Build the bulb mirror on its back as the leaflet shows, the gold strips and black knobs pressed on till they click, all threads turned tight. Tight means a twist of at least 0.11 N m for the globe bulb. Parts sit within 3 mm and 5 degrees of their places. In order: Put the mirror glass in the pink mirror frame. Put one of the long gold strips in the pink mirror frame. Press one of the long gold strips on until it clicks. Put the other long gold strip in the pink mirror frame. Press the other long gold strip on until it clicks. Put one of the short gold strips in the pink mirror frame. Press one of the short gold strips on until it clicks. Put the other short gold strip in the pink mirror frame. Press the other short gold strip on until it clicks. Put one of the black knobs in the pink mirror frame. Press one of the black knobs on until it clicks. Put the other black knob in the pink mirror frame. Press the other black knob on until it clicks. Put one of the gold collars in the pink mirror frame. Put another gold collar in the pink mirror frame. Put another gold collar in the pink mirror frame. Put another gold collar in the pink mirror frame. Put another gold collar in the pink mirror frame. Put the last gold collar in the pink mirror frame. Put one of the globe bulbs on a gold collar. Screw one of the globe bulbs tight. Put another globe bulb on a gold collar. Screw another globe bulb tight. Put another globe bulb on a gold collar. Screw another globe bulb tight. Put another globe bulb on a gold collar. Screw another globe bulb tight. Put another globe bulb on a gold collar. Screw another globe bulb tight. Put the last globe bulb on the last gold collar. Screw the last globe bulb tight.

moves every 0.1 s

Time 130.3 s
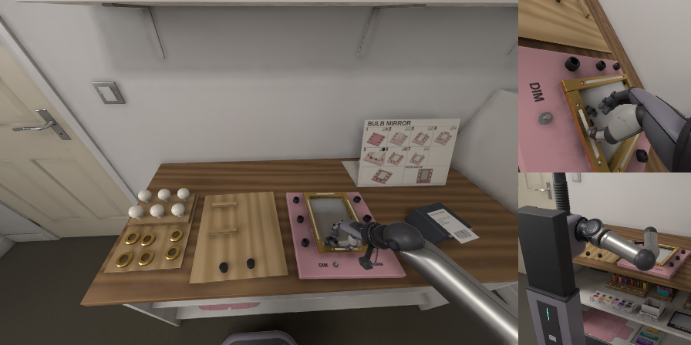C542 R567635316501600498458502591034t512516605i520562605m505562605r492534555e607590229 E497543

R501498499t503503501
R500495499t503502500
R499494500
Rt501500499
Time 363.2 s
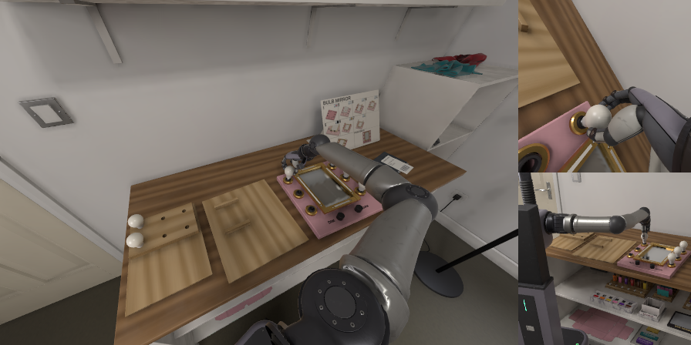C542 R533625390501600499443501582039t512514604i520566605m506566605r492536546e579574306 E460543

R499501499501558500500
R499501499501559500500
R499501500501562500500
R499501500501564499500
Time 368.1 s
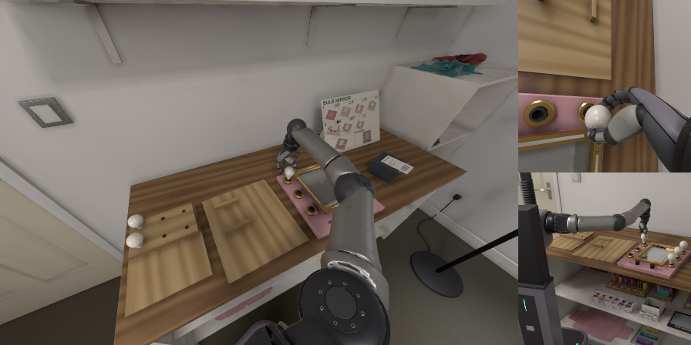C543 R533625390544588483422547542039t512513605i520565605m506565605r492534551e558580321 E460543

R503499504501577500500t502516497i500493499m499492498r500500498
R504499503500576500500t502517497i499492499r500501498e500501499
R505500502500576500500t502518497i499491499m499491498
R505500501500577500500m500491498r500501499
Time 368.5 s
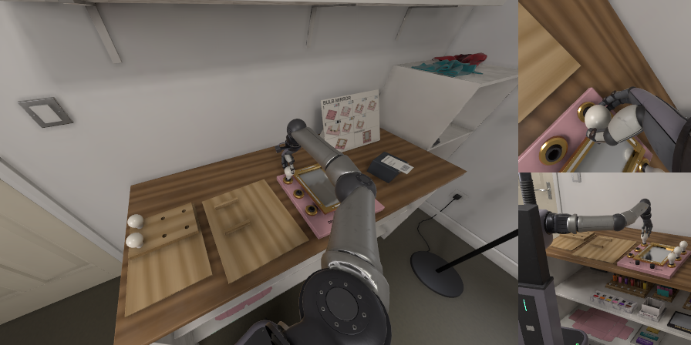C543 R533625391517588455481547586039t512513604i520565605m505565605r492535548e559579321 E460543

R505500500500577499500t502512498i499494499m500494499r500501499
R505500498500577499500t502514498i499493499m500493499
R504499497500577499500t501513498i500494499m500494499e498502500
R504499496500577499500t501514498e498503500
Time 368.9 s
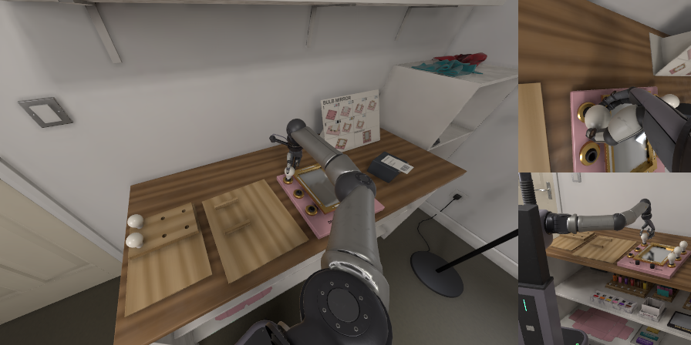C543 R534625391477588458553547570039t512513605i520565605m505565605r492536547e558579321 E460543

R503500495500576499500t501513498e497505501
R502500494500576499500i499494499
R501500494500576499500t502513498
R500500494500575499500t502510499i499495500m500495499
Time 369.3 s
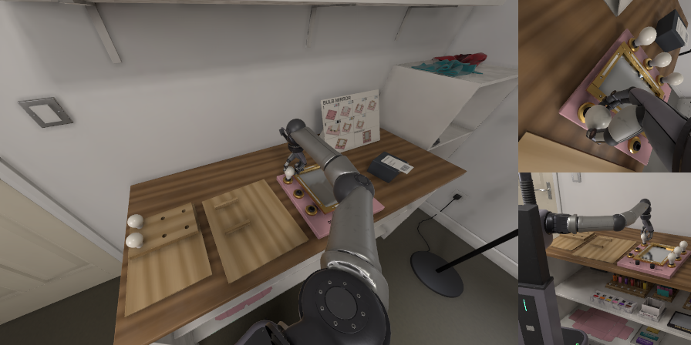C543 R534625390454588489588547505039t512513604i520565605m505565605r492536547e558580321 E460543

R499499494500567499500t500503500i500498500m500498500
R499499495500556499500t500499500i500501500m500501500
R499500497500537500500t500498500i500502500m500502500
Rt500497500i500503500m500503500
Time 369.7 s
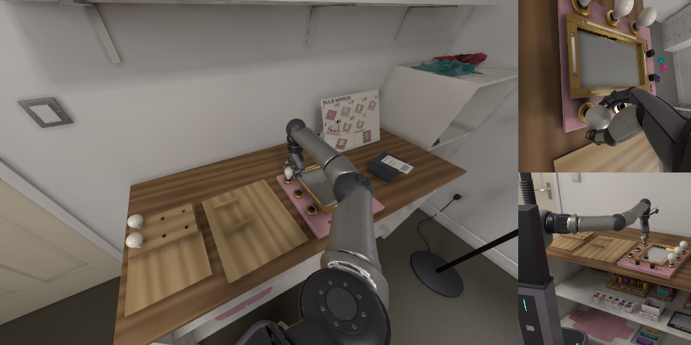C543 R534625390458588519573546450043t512511605i520566605m505567606r492536547e558580322 E460543

R499499499t500496500i500504500m500504500
Rt501497500r500499503
Rr500499504
Rr500499505
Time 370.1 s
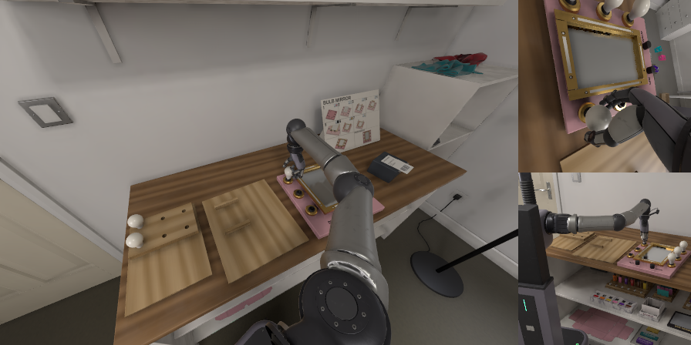C543 R534625390459588522570546445050t512508605i520570605m505570606r492535550e558580322 E460543

R500499500500487500500r500499505
R501499502500464500500
R501499503500443500500
R500499504501430500500r500500501
